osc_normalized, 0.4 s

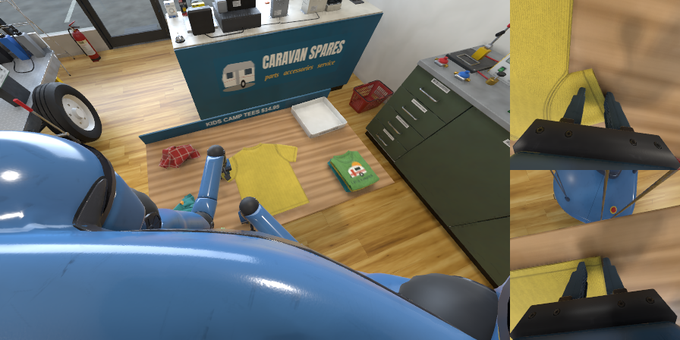R 259 84 14, 1 0 -100, -57 82 0, 31. L 454 291 14, 1 0 -100, -56 83 0, 36. Base. Head 15 62. Camera 90 16 868, 45 12 -88, 26 -97 0

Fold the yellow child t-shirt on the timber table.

[0.016, -0.026, 0.003, 0.004, -0.001, 0.000, 0.69, 0.018, -0.029, 0.003, 0.002, 0.004, -0.003, 0.64, 0.000, 0.000, 0.000, 0.000, 0.000]
